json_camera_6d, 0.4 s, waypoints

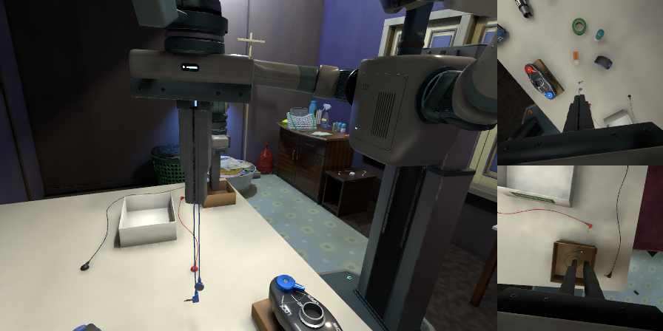R -108 61 846, -5 94 33, -35 -33 88, 16. L -68 34 350, -6 94 33, -100 -6 1, 1. Camera 383, 5 -94 -33
{"right": {"position": [-0.108, 0.061, 0.846], "rotation": [-0.934, 0.070, -0.350, -0.354, -0.328, 0.876], "gripper": 0.016}, "left": {"position": [-0.068, 0.034, 0.350], "rotation": [-0.033, 0.330, -0.944, -0.998, -0.064, 0.012], "gripper": 0.001}}

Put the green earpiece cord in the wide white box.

{"right": {"position": [-0.109, 0.087, 0.856], "rotation": [-0.934, 0.068, -0.351, -0.353, -0.327, 0.876], "gripper": 0.016}, "left": {"position": [-0.067, 0.034, 0.350], "rotation": [-0.033, 0.329, -0.944, -0.998, -0.063, 0.013], "gripper": 0.004}}
